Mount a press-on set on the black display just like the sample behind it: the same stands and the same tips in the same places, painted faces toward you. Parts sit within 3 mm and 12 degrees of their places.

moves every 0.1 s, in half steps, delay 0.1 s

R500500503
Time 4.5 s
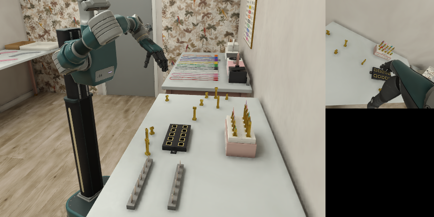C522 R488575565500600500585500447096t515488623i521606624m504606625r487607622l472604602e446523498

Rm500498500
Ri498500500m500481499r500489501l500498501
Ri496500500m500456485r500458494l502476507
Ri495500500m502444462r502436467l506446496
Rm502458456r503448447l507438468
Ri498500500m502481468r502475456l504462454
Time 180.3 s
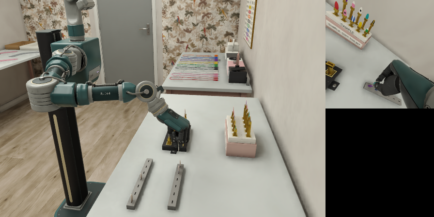C522 R510615454503600499596496472000t515537625i517551625m507543571r491541563l479539557e402567452

R517470625
R517470625
R516474621
R515486607
R511502586
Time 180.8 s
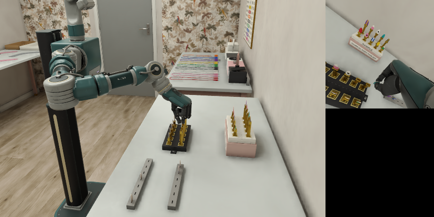C522 R515608486503600499596497472000t515537625i517551625m507543571r491541563l479539557e414567454

R506518555e529502510
R500524526e512504506
R499516508
hold
R500500503500500497500
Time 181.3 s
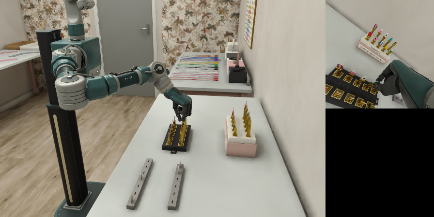C522 R517612496503600499596497472000t515537625i517551625m507543571r491541563l479539557e422568457

hold
hold
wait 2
R498502501501500502500
R500506500505500503500
R500508500505502503500
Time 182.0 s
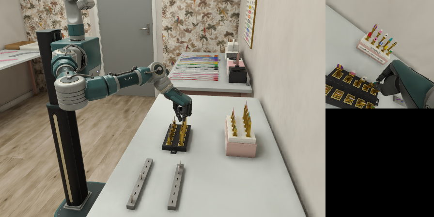C522 R517612496504600499596496472000t515537625i517551625m507543571r491541563l479539557e421569457

R498508501
R498506504
R498506504
R497506503
R498506501
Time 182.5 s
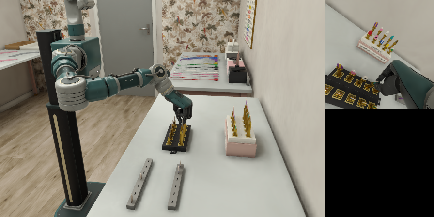C522 R517614496502600502596499471000t515537625i517551625m507543571r491541563l479539557e422569457

R498504501
hold
hold
hold
R498496504t501503499
Rt501500500
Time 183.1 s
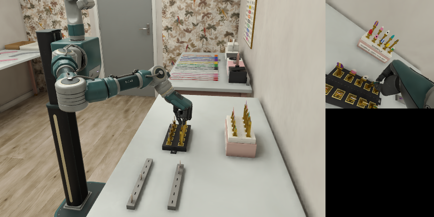C522 R517615496502600502596499471000t515537625i517551625m507543571r491541563l479539557e421570457

R500496503t500499500i500501500
R498496501t500499500i500503501
R498494501t500499499i499504501
R497492500t500498499i499505501
R492480493t500493500i498515501m500500501r500500501l500500501
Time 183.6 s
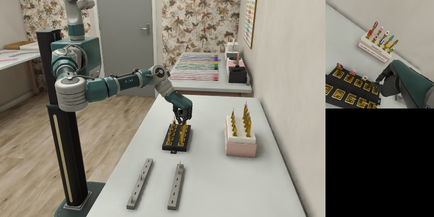C522 R517614496502600502596499471000t515534624i517551626m507543571r491541563l479539557e421569457

R485470481i498514501m500500502r500500502
R465482451t500496500i499509500m500500503l500500502
R447506422t500501500i500501499r500500502
R435518404499500498500t500503500i500498499
R432520401t500504500m499500501r500499501
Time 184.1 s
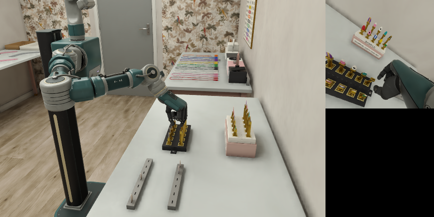C522 R509612483502600502596498471009t515529624i515562626m507543574r491541565l478539559e411568454

R432520401497498500500
R435522401
R435520401497500500500
R435520401
R433520402499500498500
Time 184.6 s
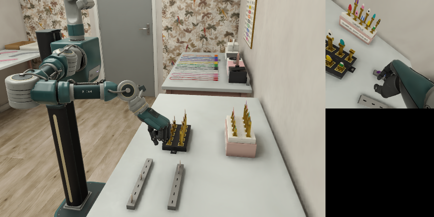C522 R492618456503600500596497472005t515533624i515561625m506543574r491540566l478539559e387564451

R436520405499500498500
R443522417497500500500
R455522436497500500500e471496506
R474524462e486502501
R486524483e497504500
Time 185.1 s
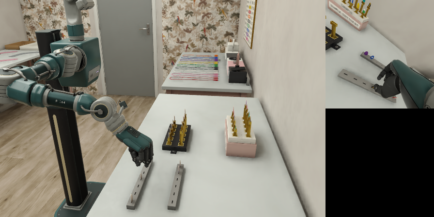C522 R478624434504600499596496472005t515533624i515561625m506543574r491540566l478539559e373560452

R496514498e500500497
R498506504e500500500
Re500500500
hold
hold
R500512503t500505500i501495500
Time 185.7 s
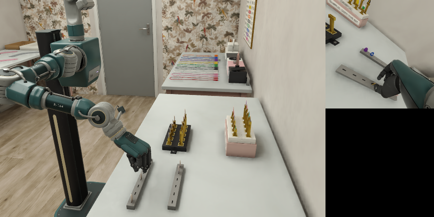C522 R477627432504600498596496472005t515533624i515561625m506543574r491540566l478539559e372560453

R498524504499500498500
R498528504i501495500
R497522503t500505500i500495500
R498512501t500504500i500495500
R498506501t500505500i501495500
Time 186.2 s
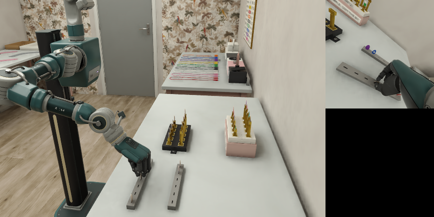C522 R477632433505600498596495472000t515538624i516556626m506543574r491540566l478539559e373561452

Rt500502499i501497499
R498500504i501496498m500500498r499500499l501500499
Rt500502499i500497499m500500497r499501498l501500498
Ri500499499
R498494504t501504499m500500498r500501498l500500498
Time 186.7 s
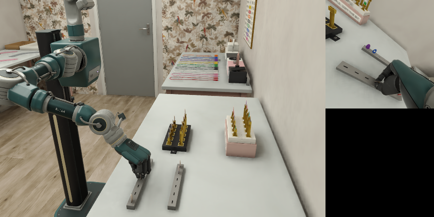C522 R477633432505600498596495472000t515538625i517552626m506543573r490540565l479539559e374561452

R504478512
R514458527
R537452558
R558458584
R571462600
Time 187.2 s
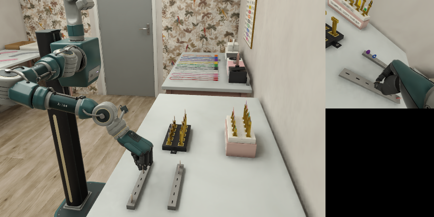C522 R481627438505600498596495472000t515538625i517551625m506543571r490541563l479539557e375561452

R570460603
R570460603
R570460603503498500500e584514499
R570460603e591506504
R568460599500500500500
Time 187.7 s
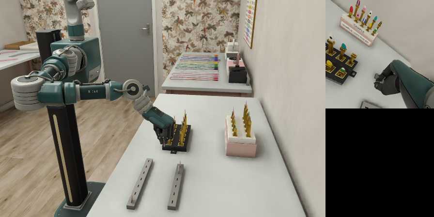C522 R499617464504600499596496472000t515538625i517551625m506543571r490541563l479539557e393566451

R560468590
R549478576
R530498550
R514512527
R503512510
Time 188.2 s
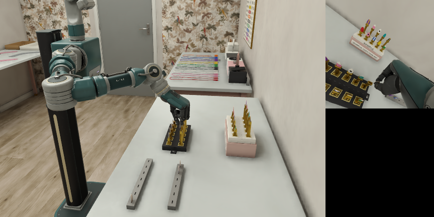C522 R514610485504600499596496472000t515538625i517551625m506543571r490541563l479539557e414567454

hold
hold
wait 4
R500502503
R500506503501498502500
R501508504503496503500
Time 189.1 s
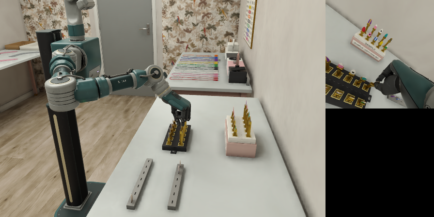C522 R515612486504600499596496472000t515538625i517551625m506543571r490541563l479539557e415568455

R500508503
R500508503
R497506503
R497506503
R498506501
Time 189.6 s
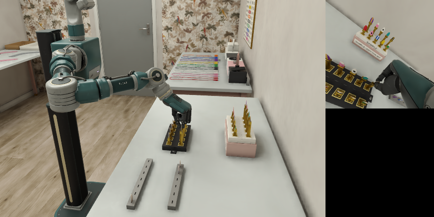C522 R515615486503600500597497474000t515538625i517551625m506543571r490541563l479539557e415569455

R500506503
hold
hold
hold
Rt501503499
R497496503t500501500
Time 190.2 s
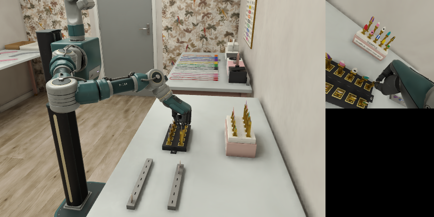C522 R515616486503600500597497474000t515538625i517551625m506543571r490541563l479539557e415569455

Rt500499500i500501500
R498494501t500499500i500502501
Rt500499500i499504501
R500492503t500498499i499505501
R497472503t500495499i498510501m500500501r500500501l500500501
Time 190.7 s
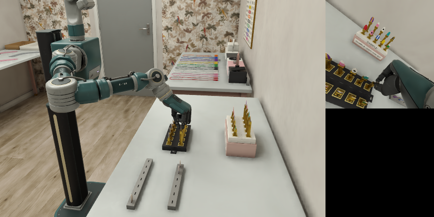C522 R515615486503600500597497474000t515535625i517551626m506543571r490541563l479539557e415569455

R488448502t500490499i498517501m500500502r500500502l500500502
R453438502t500486500i498519501
R413440501t500484500i500513498m500500502r500500502
R389442500t500489500i500512498r500499501l501500501
R383446499t500495500
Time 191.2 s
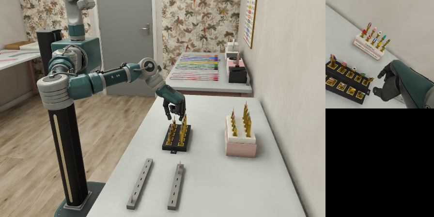C522 R506604486503600500597497474020t515521625i515568626m506543573r490541565l478539559e407566452

R393456502t500501500
R409464502t500501500
R440472502t500501500
R470480501
R491490502
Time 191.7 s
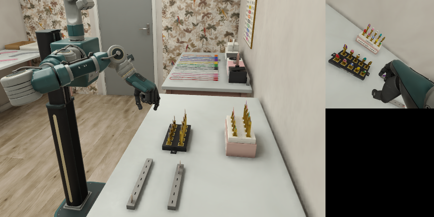C522 R481593485504600500596497474028t515517624i515576625m506543574r490540566l479539559e385561451

R498496501500500500500
R500498503
hold
hold
hold
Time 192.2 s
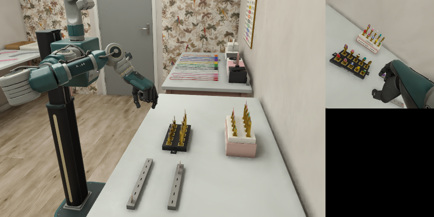C522 R480592485503600500597497474028t515517624i515576625m506543574r490540566l479539559e384561451

hold
hold
hold
hold
hold
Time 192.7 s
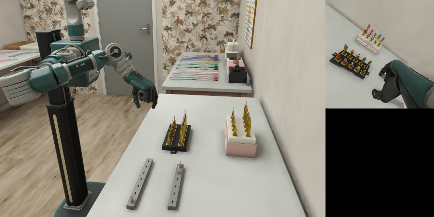C522 R480592485503600500597497474028t515517624i515576625m506543574r490540566l479539559e384561451

done
